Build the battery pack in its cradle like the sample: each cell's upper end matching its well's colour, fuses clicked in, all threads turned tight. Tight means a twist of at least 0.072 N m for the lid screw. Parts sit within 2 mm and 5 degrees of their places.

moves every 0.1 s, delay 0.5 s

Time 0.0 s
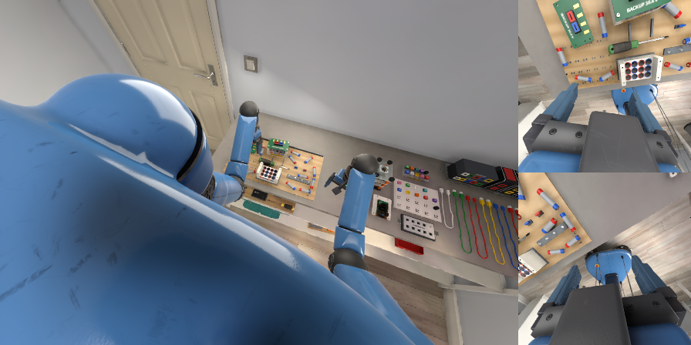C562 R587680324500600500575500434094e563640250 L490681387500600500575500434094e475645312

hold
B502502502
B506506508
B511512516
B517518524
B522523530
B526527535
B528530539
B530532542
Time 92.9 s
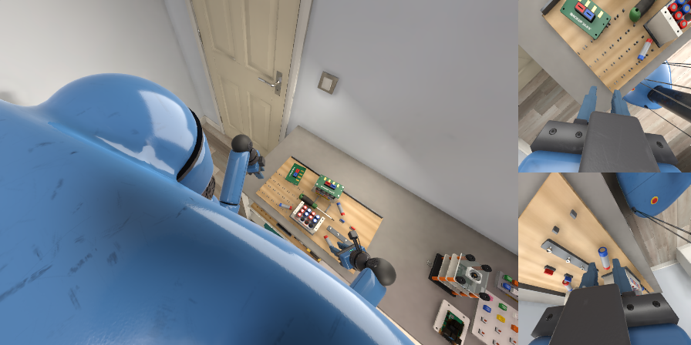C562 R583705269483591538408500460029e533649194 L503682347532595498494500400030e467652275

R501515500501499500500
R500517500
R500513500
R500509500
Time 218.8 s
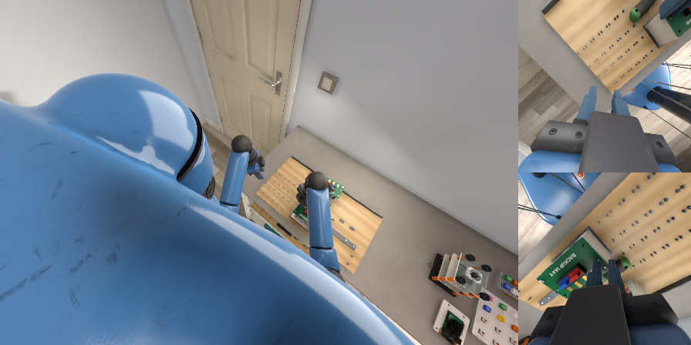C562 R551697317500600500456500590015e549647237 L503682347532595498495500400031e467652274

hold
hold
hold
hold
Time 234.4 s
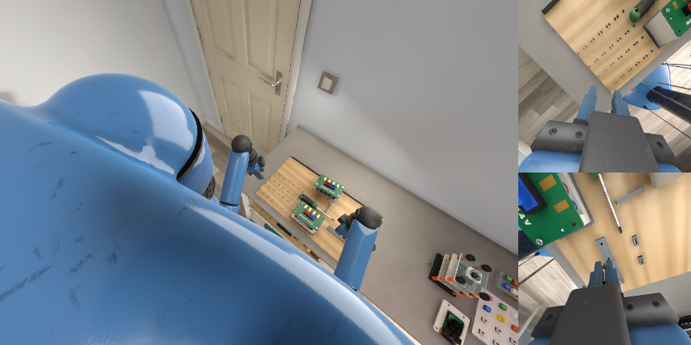C562 R589700286500600500576500565008e553651215 L503682347532595498495500400031e467652274

R485491510500450500500
R486492510500452500500
R488495509500457500500
R490498508500463500500
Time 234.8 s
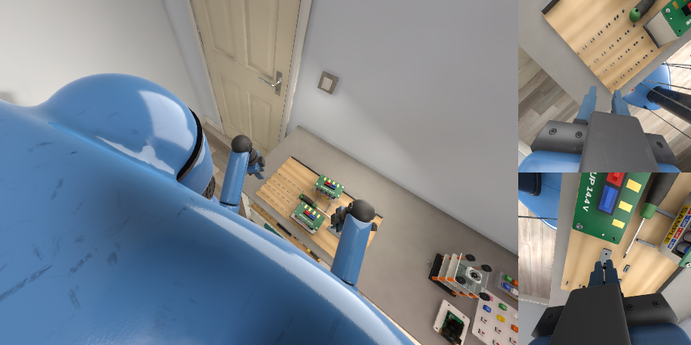C562 R583696290500600500509500600008e553651217 L503682347532595498495500400031e467652274

R493503505500474501500
R496506503500485501500
R498504501
hold
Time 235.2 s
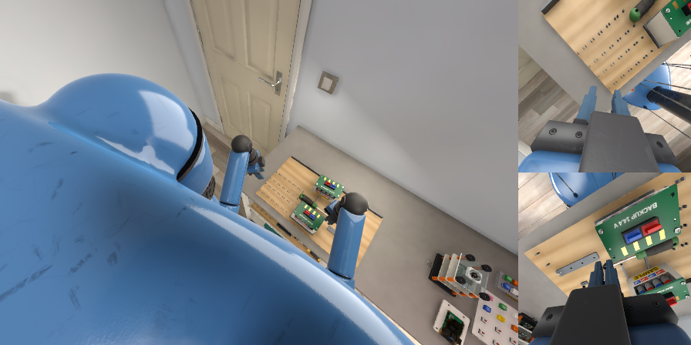C562 R576692295500600500439500579008e553651221 L503682347532595498495500400031e467652274

R500500500500500500500
hold
hold
R500500500
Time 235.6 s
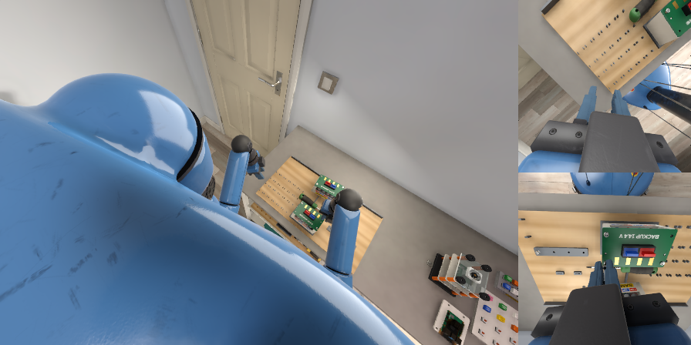C562 R573693298500600500412500547008e553650222 L503682347532595498495500400031e467652274

R500501500500499499500
R500504500
R500506500500500500500
R500506500
R500506500
hold
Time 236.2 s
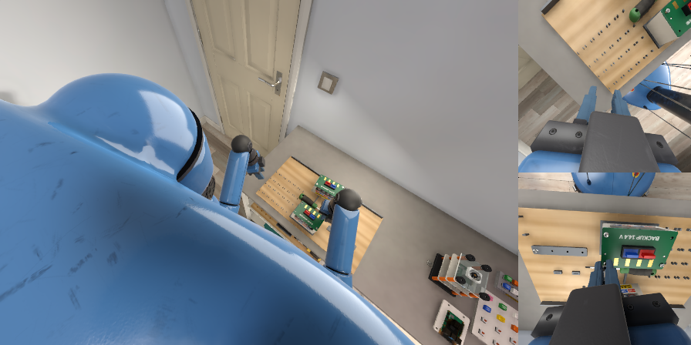C562 R573694298500600500411500546008e553650222 L503682347532595498495500400031e467652274

hold
R500501500
hold
hold
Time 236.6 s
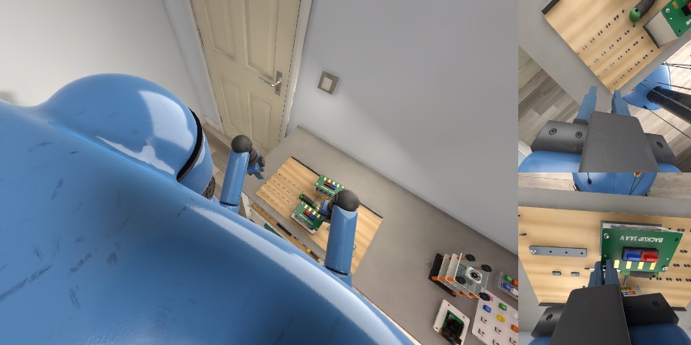C562 R573696298500600500411500546008e553650222 L503682347532595498495500400031e467652274

hold
R500501500501525500500
R500501500501550500500
R500501500500558500500
R500501500500559501500
R500501500500559501500
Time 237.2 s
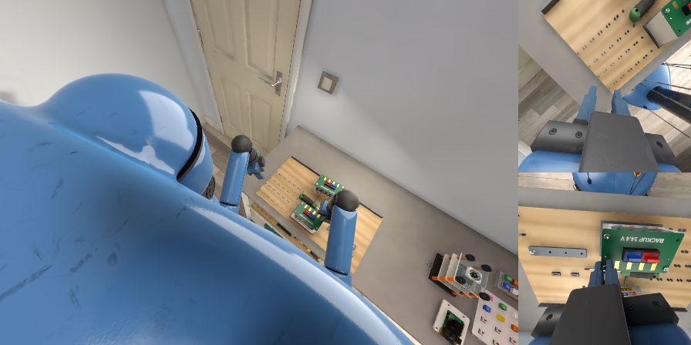C562 R573696298500600500411500546008e553650222 L503682347532595498495500400031e467652274

R500501500500559500500
R500501500500559500500
R500501500500560500500
R500501501500560500500
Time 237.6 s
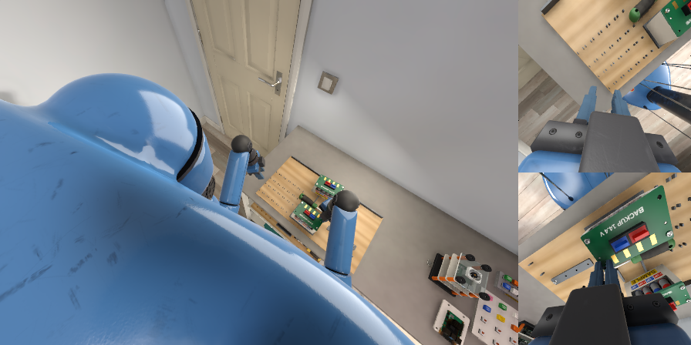C562 R573696298500600500462500592008e553650222 L503682347532595498495500400031e467652274

R500501501500559500500
R500501501500559500500
R500501501500559500500
R500501501501559500500
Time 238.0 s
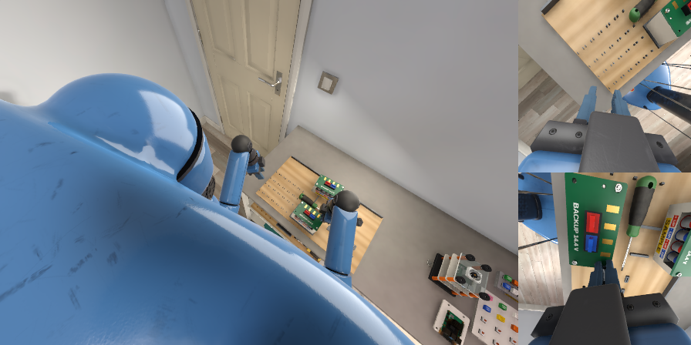C562 R573696298500600500548500588008e553650222 L503682347532595498495500400031e467652274

R500501501501560500500
R500501501500559500500
R500501501500559500500
R500501501500559500500
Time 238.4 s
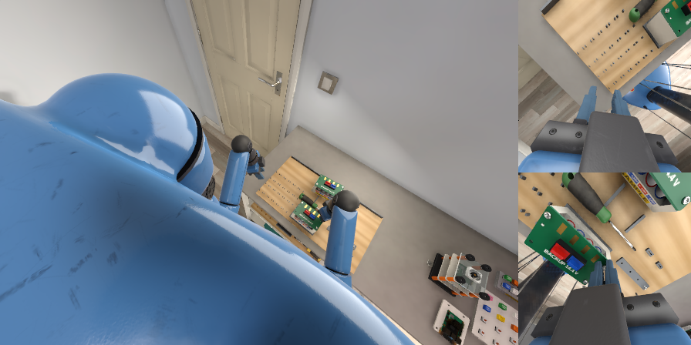C562 R573696298500600500599500517008e553650222 L503682347532595498495500400031e467652275

R500501501500560500500
R500501501501560500500
R501501501501559500500
R501501500500559500500
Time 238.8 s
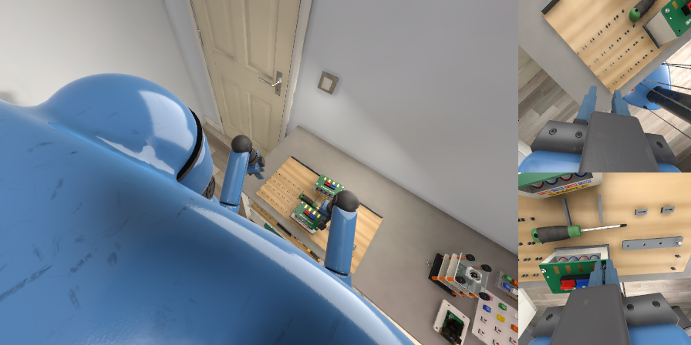C562 R573696298500600500575500434008e553650222 L503682347532595498495500400031e467652275

R501501500500559500500
R500500500500560500500
R500500500500559500500
R500500500500559500500
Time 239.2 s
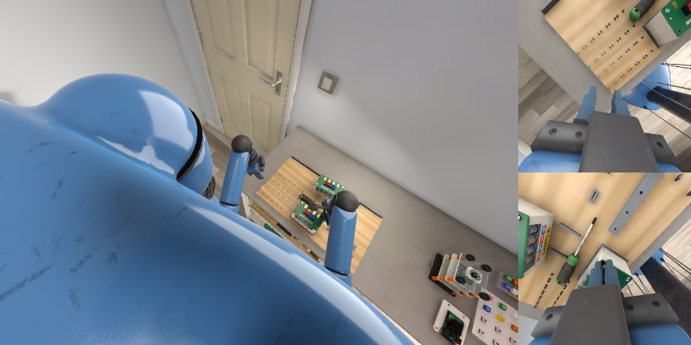C562 R573697298500600500495500400008e553650222 L503682347532595498495500400031e467652274

R500500500500555500510
R500500500500534500507
hold
hold
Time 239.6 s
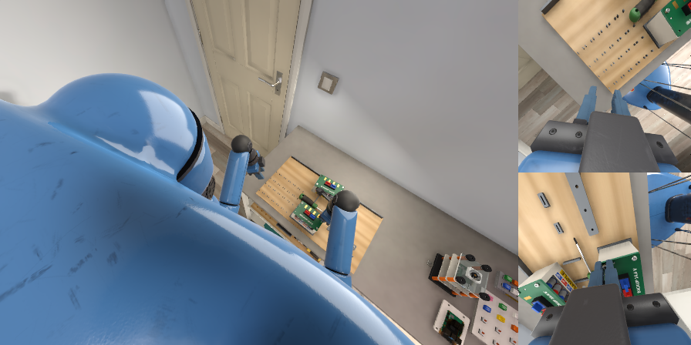C562 R573697298500600500419500442008e553650222 L503682347532595498495500400031e467652274

R500500500500500500500
hold
hold
hold
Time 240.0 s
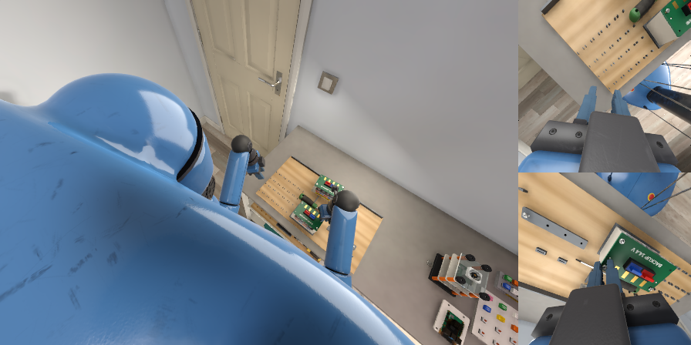C562 R573697298500600500400500502017e553650222 L503682347532595498495500400031e467652274

hold
R500500500500475500500
R500500500501450500500
R500500500501442500500
R500500499500441500500
R500500499500441499500
R500499500500442499500
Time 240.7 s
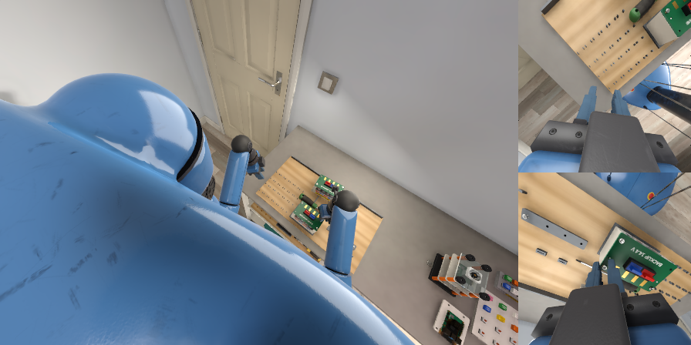C562 R573697298500600500400500497015e553650222 L503682347532595498495500400031e467652274

R500499500500442500500
R500500500500441500500
R500500500500441500500
R500500500499442500500
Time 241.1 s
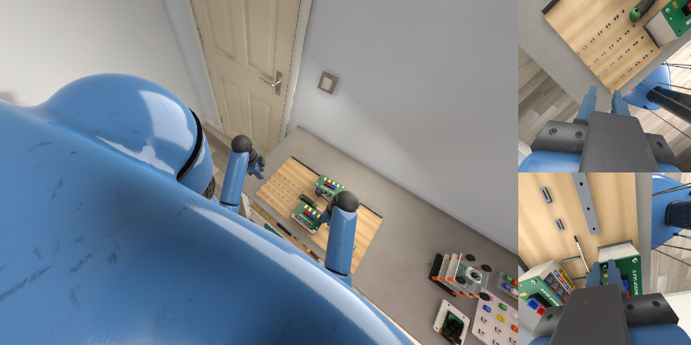C562 R573697298500600500439500421015e552651221 L503682347532595498495500400031e467652274

R500500500500441500500
R500500500500441500500
R500500499500441499500
R500499500500442499500
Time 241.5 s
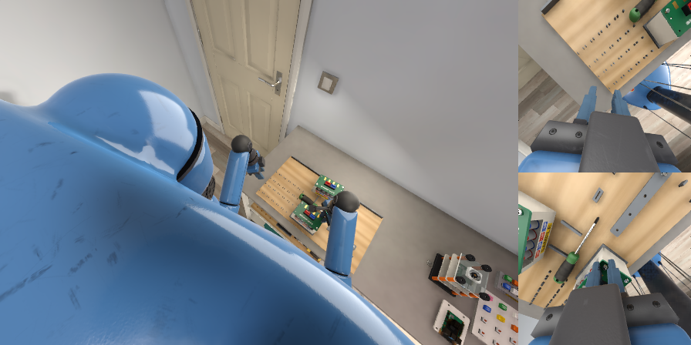C562 R573697298500600501523501403015e552651221 L503682347532595498495500400031e467652274

R500499500500442500500
R500500500500441500500
R500500500500441500500
R500500500500441500500
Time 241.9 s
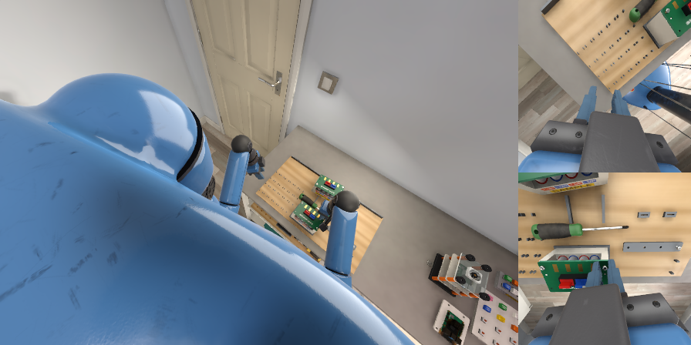C562 R573697298500600500591500458015e552650221 L503682347532595498495500400031e467652274

R500500500500441499500
R500500499500441499500
R499500499500442500500
R500499500500442500500
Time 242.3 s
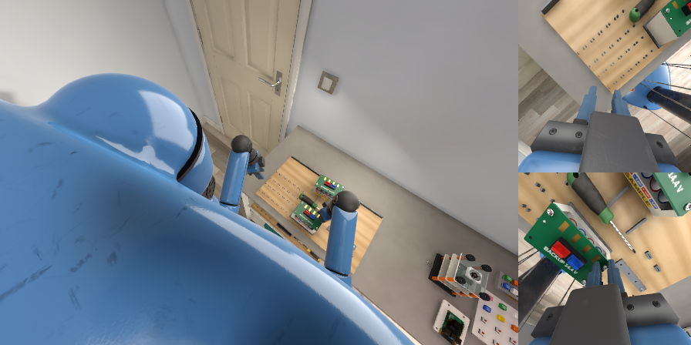C562 R573697298500600500590500544015e552651221 L503682347532595498495500400031e467652274

R500499500500441500500
R500500500500441500500
R500500500500441500500
R500500500500445499485
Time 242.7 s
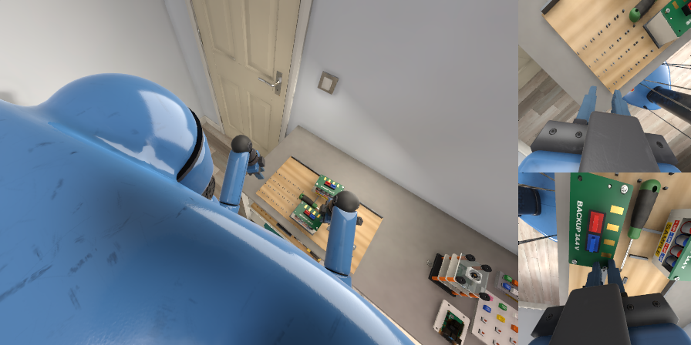C562 R573697298500600500522500598015e552651221 L503682347532595498495500400031e467652274

R500500500500466500500
R500500499500488500500
hold
hold
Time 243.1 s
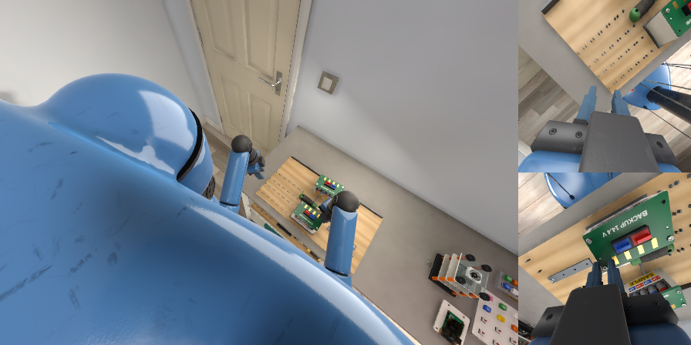C562 R573697298500600500437500578015e552650221 L503682347532595498495500400031e467652274

hold
hold
hold
R500500500500525500500
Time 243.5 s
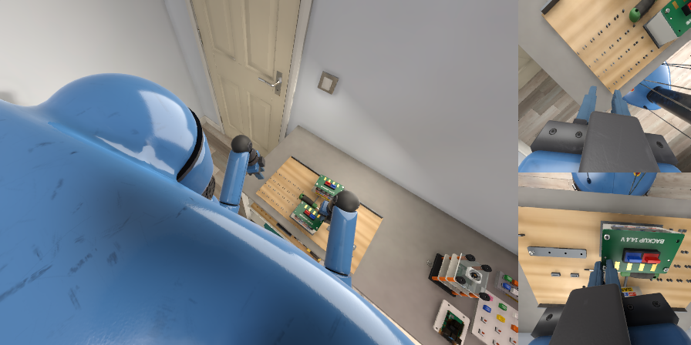C562 R573697298500600500411500546008e552650221 L503682347532595498495500400031e467652274

R500500500500550500500
R500500500500558500500
R500500500500559500500
R500500500500559500500
R500499500500559500500
R500499500500558500500
